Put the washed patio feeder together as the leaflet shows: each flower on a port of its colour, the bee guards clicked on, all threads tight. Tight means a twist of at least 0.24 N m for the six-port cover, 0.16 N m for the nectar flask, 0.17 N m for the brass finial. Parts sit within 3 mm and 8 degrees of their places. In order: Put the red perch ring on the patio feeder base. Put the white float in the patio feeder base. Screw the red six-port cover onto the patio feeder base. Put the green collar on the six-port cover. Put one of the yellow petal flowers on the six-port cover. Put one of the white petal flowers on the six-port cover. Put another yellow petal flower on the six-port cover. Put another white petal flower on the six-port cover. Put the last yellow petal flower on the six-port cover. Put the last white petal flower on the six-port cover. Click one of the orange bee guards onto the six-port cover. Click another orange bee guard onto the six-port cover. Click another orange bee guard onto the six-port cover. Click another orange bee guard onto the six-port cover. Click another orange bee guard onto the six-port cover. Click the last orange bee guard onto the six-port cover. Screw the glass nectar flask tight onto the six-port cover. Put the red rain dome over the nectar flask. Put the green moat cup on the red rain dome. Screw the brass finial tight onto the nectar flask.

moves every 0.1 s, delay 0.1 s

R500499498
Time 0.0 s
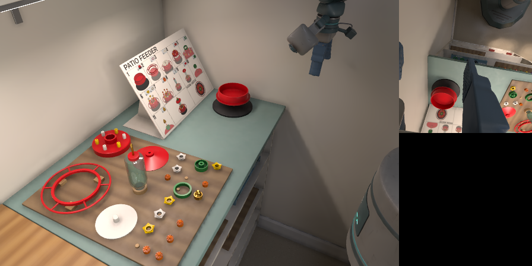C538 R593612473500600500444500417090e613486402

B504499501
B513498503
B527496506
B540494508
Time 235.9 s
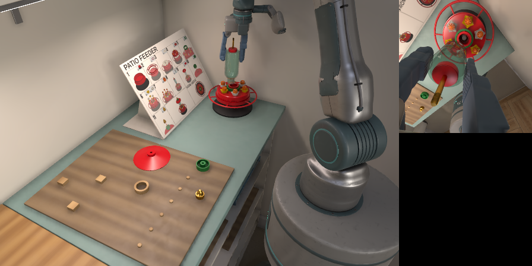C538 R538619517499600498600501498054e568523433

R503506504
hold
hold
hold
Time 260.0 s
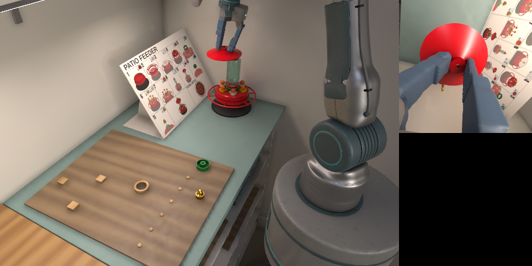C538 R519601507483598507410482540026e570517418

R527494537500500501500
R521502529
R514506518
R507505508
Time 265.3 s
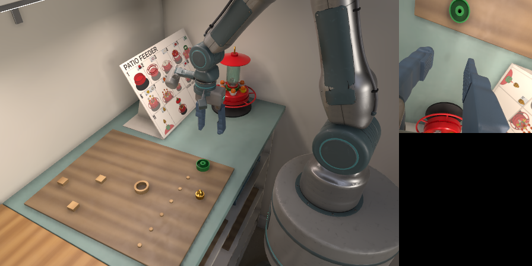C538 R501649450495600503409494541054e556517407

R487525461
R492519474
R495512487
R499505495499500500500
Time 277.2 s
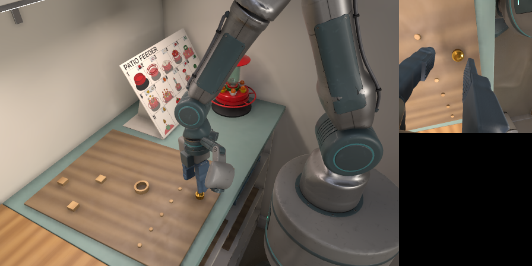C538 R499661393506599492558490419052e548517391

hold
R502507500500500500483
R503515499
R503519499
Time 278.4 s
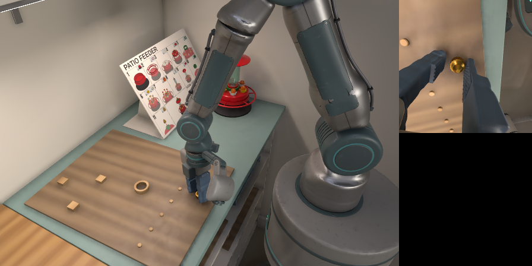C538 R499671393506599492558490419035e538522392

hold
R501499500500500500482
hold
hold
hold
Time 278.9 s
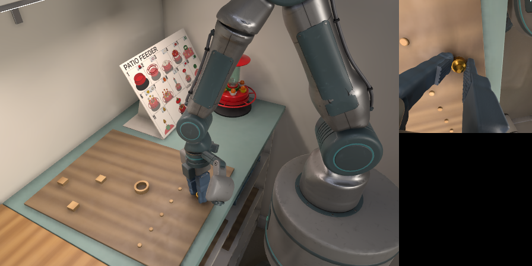C538 R499671393506599492558490419023e538522392

hold
R501499501500500500492
hold
hold
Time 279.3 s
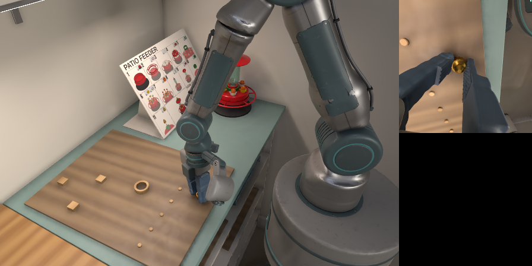C538 R499671393506599492558490419022e538522392

R502493500
R502484501
R505476512500496500500
R511473530499492500500
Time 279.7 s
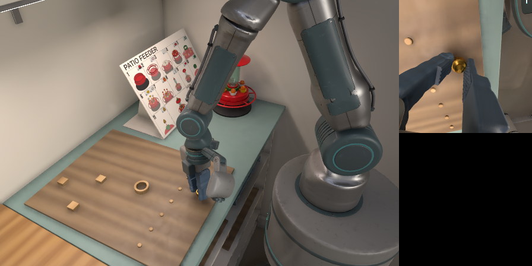C538 R499669393506599492558490419022e541521392

R515472547499488500500
R518471556500486500500
R519470559501484500500
R520469559502484500500
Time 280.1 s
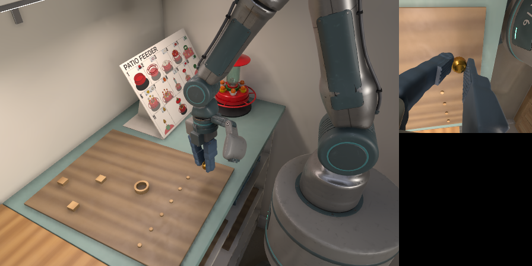C538 R506656413507599491572489432022e553516397

R520469559502484499500
R519469559502484499500
R518469560501484499500
R519469560501485499500
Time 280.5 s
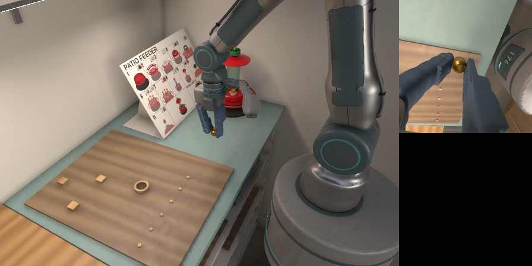C538 R513643438508599493586490450022e563514401

R519469560501485500500
R519469559502484500500
R519470559502484499500
R519470559501484499500
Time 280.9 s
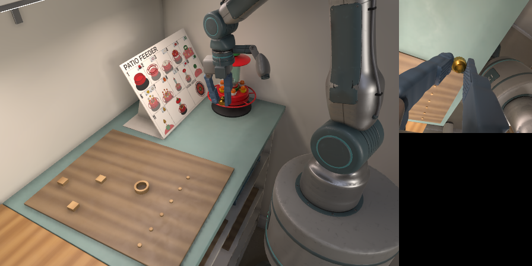C538 R521630463509600496595490471022e568514405

R518469560501484500500
R518469560501484500500
R519469559501484500500
R519469559501485500500
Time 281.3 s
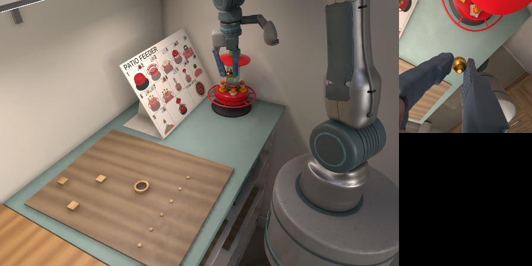C538 R529618488509600498599490494022e568516413

R518470556501485500500
R516473551501486499500
R512480541501489499500
R508489528501493500500
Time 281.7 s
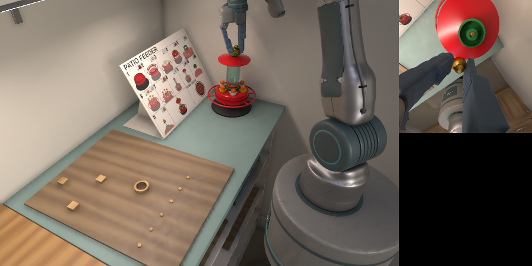C538 R536606511510600500598490515022e567520425

R505496515501496500500
hold
hold
R500498498501500500500
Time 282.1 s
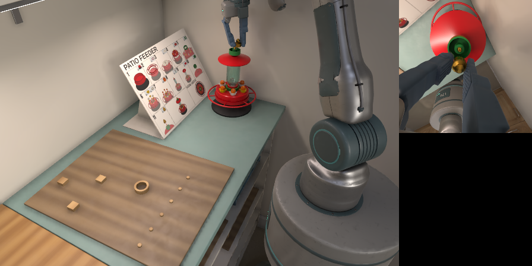C538 R537605517510599501598490520022e567522430

hold
R500499499
R499498504500500498500
R496496512499500494500
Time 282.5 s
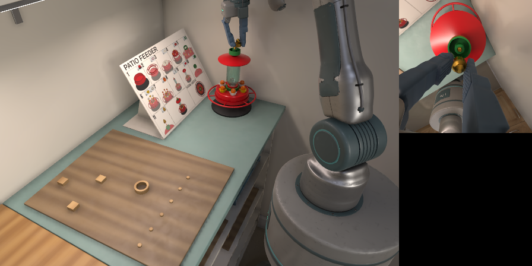C538 R537605517510599501598490520022e567522430

R495498514499500493500
R496504509500500495500
R500506502
R502505498
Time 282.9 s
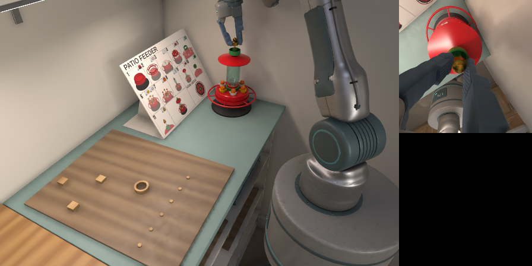C538 R535606523518598500596482520022e563526436

R501504498500500500500
hold
hold
hold
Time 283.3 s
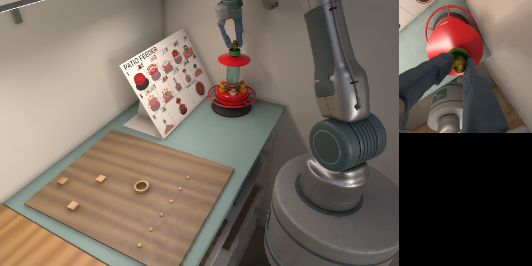C538 R535608522518598500596482520022e562527437

hold
R500499497500516500500
R500499495500534500500
R499499494500547499500
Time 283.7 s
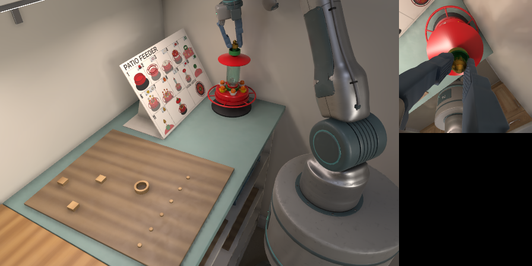C538 R535608522518598497598482505022e562527437

R497499494500553499500
R496499494500557500500
R495498494501558500500
R494498496501557500500
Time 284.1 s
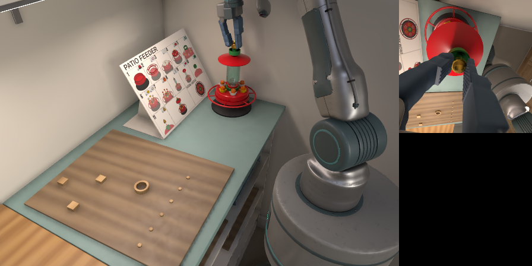C538 R535608520512598485574481435022e562530442

R493498497500557500500
R492499498500557500500
R492499500501558500500
R492499501501558501500
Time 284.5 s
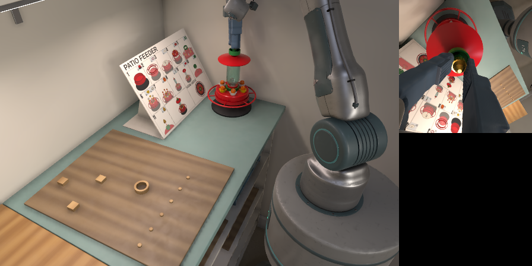C538 R532608519499598481502481402022e564530443

R493499503501557501500
R494498505501557501500
R495498506501557500500
R496499506502558500500
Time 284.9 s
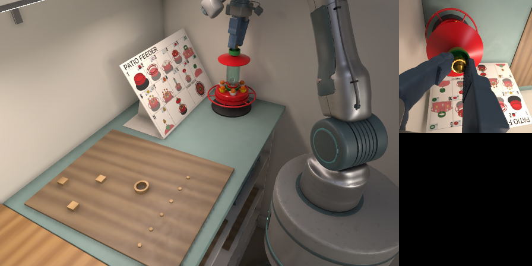C538 R530608520485598488428481433022e568527440

R498499506502558500500
R499499507502557500500
R500499507501556499500
R501499506501550499500
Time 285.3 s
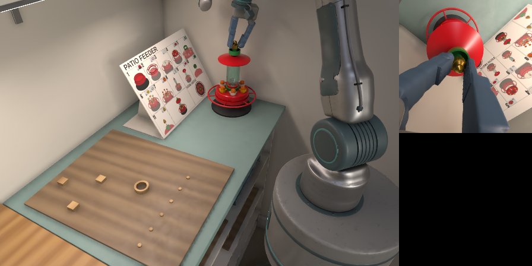C538 R529608523482598503402482507022e570523434

R502498505501541500500
R501498503502525500500
hold
hold
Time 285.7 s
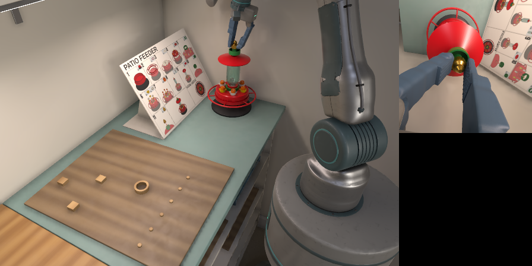C538 R530608524486598511417483553022e570522430

hold
R499499501501500500512
R498500500500497500500
R496500498497484497500
R496498494495468495500
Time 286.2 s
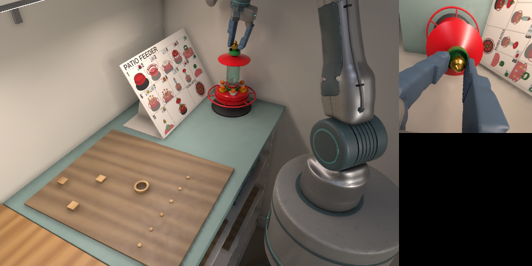C538 R529608524486598511416483552034e569522430

R497498491496454496500
R500498490498447499500
R502498489500444500500
R503498490500443501500
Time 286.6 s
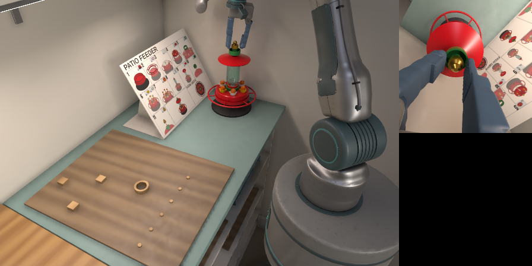C538 R528608522490599499401490496034e567525435

R504498491499443501500
R506499493499443501500
R507499494500443500500
R508499495500443500500
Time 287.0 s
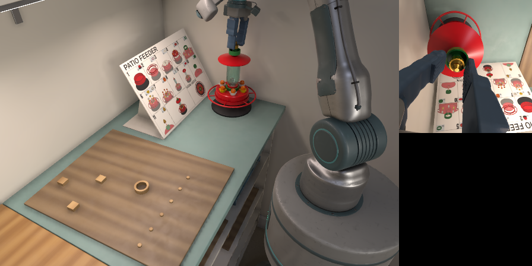C538 R530608519493599491436489424034e567526436

R508498496499443500500
R508499498499443500500
R509499500500443500500
R508499502500443501500
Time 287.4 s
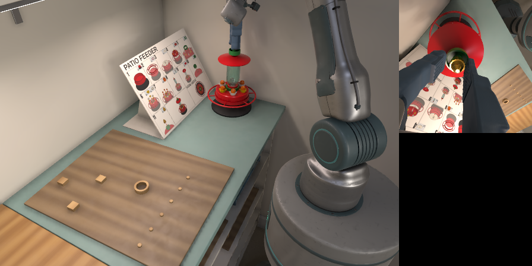C538 R533608518501599489513489402034e566527437

R507498503500443500500
R506498504500443500500
R504498505500443500500
R504499506500445500500
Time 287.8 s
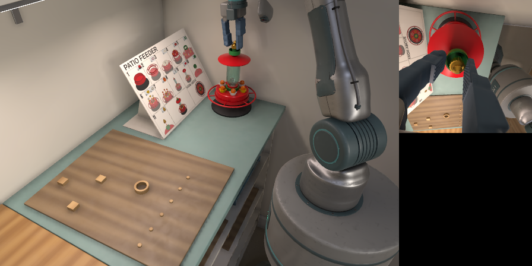C538 R536608520508599493582490444034e565526437

R501499505500450500500
R498499504500459500500
R498498502500476500500
hold
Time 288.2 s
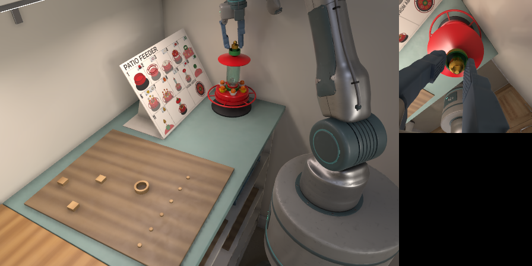C538 R536608523510599500599490512034e565526436

R500498498501499500500
hold
hold
R501499499
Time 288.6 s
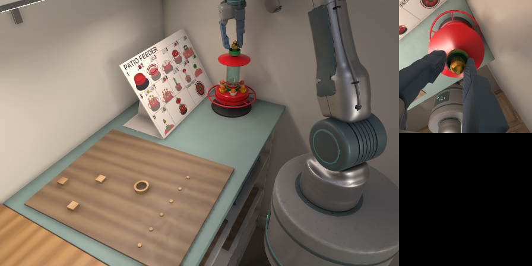C538 R536608523511599501597489520034e565525435

hold
R501499498
hold
hold
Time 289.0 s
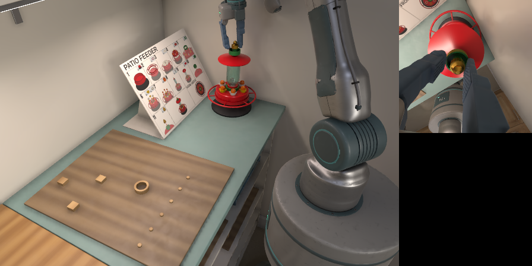C538 R536608523511599501597489520034e565525435

hold
R500499498500500500482
hold
hold
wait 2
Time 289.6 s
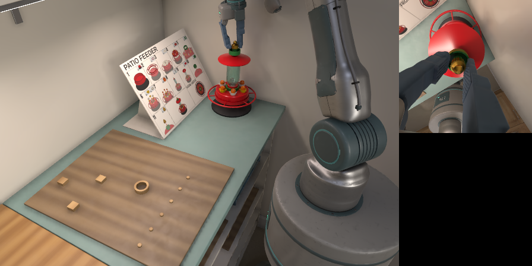C538 R535608523510599501597490520023e565525435

hold
R502498498500503500491
R502498496500516500500
R502498494500532500500
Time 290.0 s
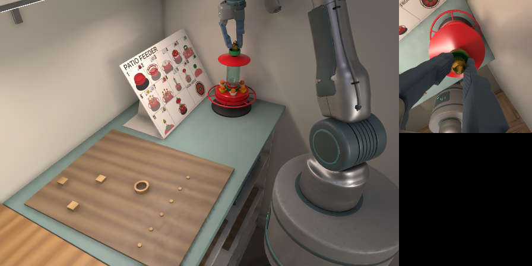C538 R535608523511599501598489519022e565525435

R501498492500546500500
R500498492500553500500
R498498492500557500500
R497498492500558499500
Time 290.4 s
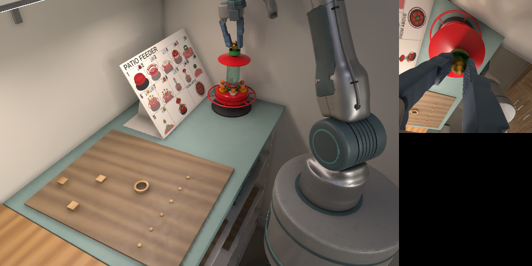C538 R535608521510599495591489461022e565526437

R496498493500558499500
R495498494500557500500
R494498495500557500500
R493498497500557500500
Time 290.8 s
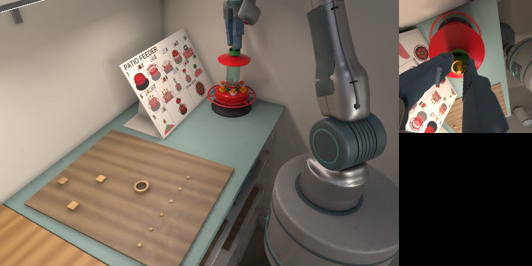C538 R534608519504599490532489406022e565527438

R493498498500557499500
R493498500501558500500
R494498501501558500500
R495499502501557500500
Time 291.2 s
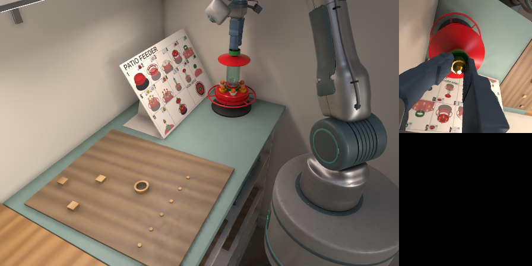C538 R531608519496599490452489413022e566526437

R496499504501557500500
R497499505501558499500
R498499505501558499500
R499499505501556499500
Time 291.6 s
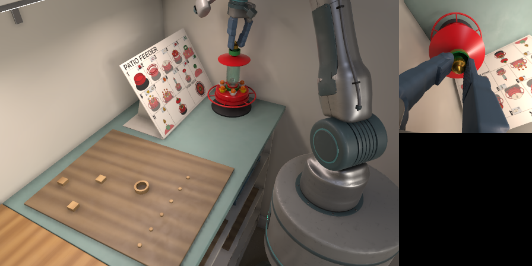C538 R529608521490599496403489477022e568525435

R501499505501550500500
R501499504501541500500
R501499502501524499500
hold
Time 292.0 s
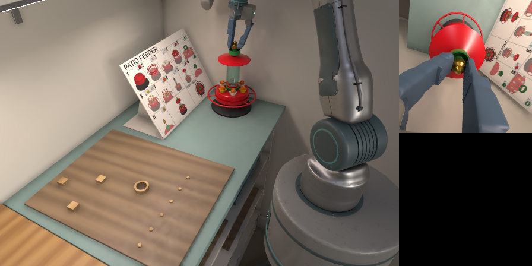C538 R530608523490599504413490547022e568524433

hold
hold
R499499500500500500512
R498499501500497500500
R496499499500483501500
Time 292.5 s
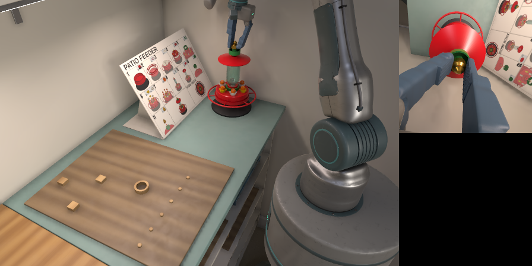C538 R530608523492600505417490554022e568524433

R496499496500467501500
R498498492500454501500
R500498490500447501500
R501498490500444501500
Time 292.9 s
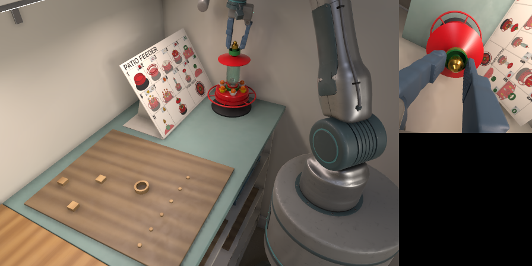C538 R528609523490599501402490516034e567524434

R503498491500443501500
R504498491500443500500
R506499492499443500500
R507499493499443500500
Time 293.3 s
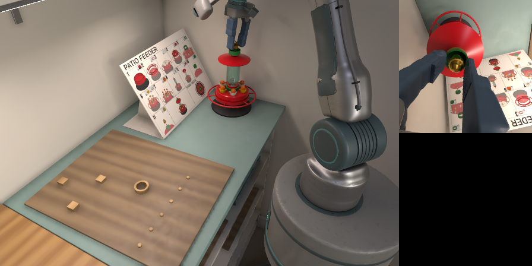C538 R529608519492599493422489439034e567525436

R508499495499443501500
R509498496500443501500
R509498498500443500500
R509499499500443500500
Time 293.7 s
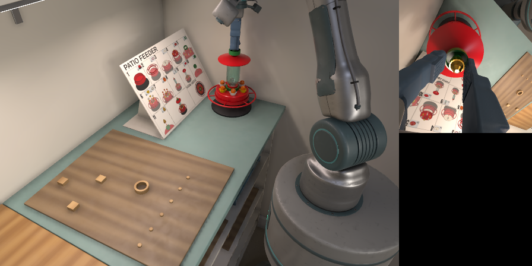C538 R532609518499599489493489401034e566526437

R507499501499443500500
R507499503500443500500
R506498505500443500500
R505498505500444500500
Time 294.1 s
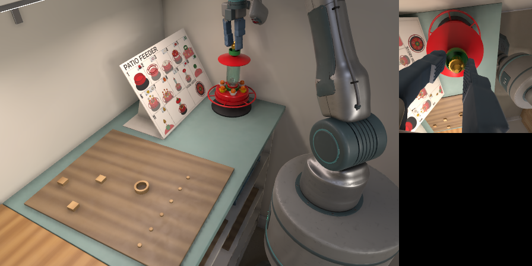C538 R535609519507599492569489428034e565526437

R504499506500445500500
R501499505500450501500
R499498504500459501500
R498498502501476500500
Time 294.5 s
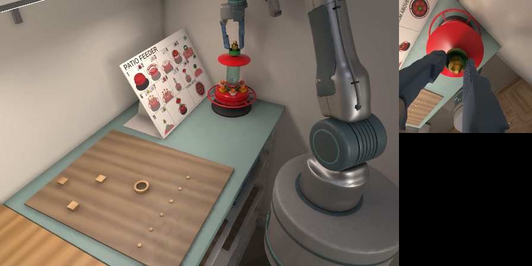C538 R536609522510599498599490498034e565526436

hold
hold
R501499498500500500500
hold
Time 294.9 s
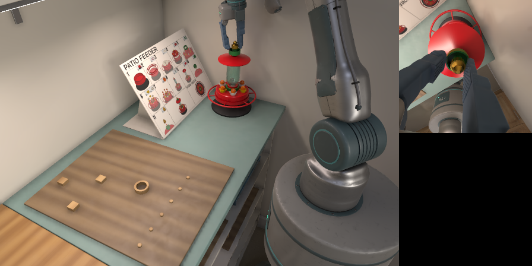C538 R536609523510599501598490520034e565525435

hold
R500499499
hold
R500498499500500500482
hold
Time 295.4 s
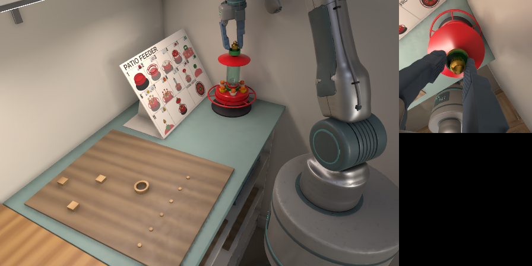C538 R536609523510599501597490520034e565525435

hold
R501499498
hold
hold
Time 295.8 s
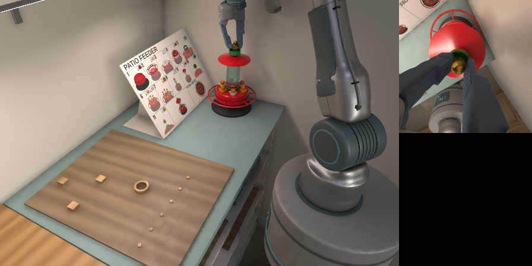C538 R535609523510599501597490520023e565525435

R502498497501509500491
R501498495501525500500
R501497494500540500500
R500497492500550500500
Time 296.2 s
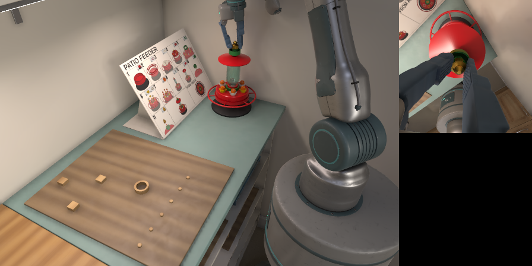C538 R535609522510599501599490511022e565525435

R499497492500555499500
R497497492500557499500
R496497493500557500500
R495497494500557500500
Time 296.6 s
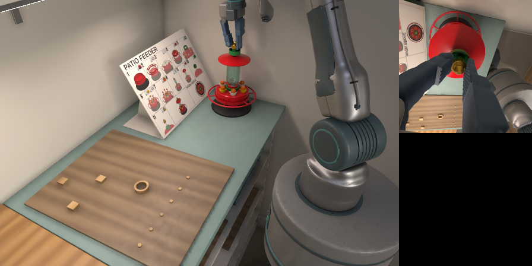C538 R535609520508599493574489434022e565527437

R494497495500557500500
R493497497500557500500
R493498498500557500500
R493498500501557500500
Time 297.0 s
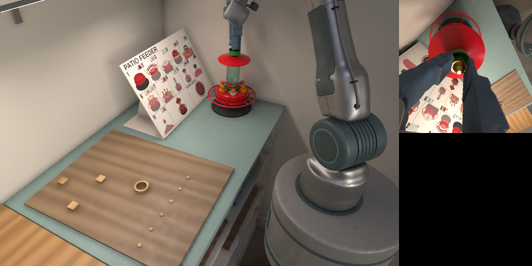C538 R533609519500599489501489401022e566527438

R493498501501556500500
R494498502501556500500
R495498504501557500500
R496498505501557499500
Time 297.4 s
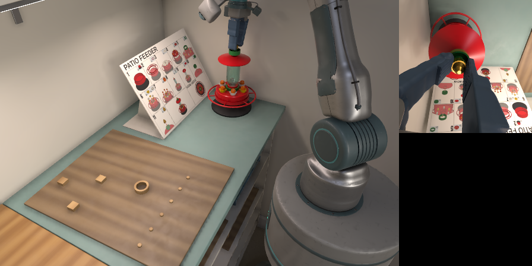C538 R530609519493599492427489432022e567526437

R497498505501557499500
R499498506501557499500
R500498506502553500500
R501498505502546500500
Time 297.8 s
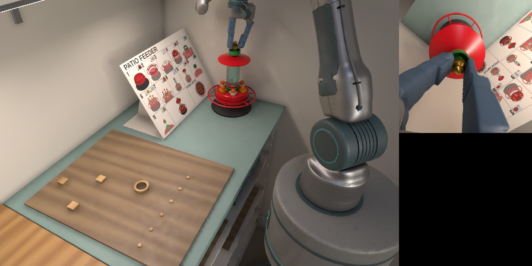C538 R529609522490599499401490508022e568524435

R501498503501533499500
R500498502501516499500
R500498500501504500500
hold
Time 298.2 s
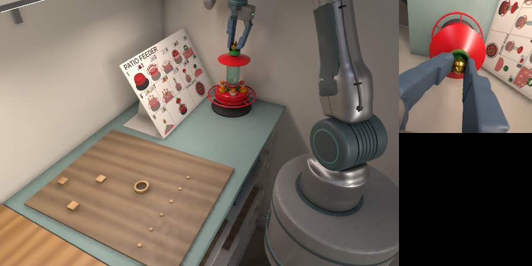C538 R530609523491600504416490554022e568524433

hold
R499498501501499500512
R497499501501497500500
R496499500501483500500
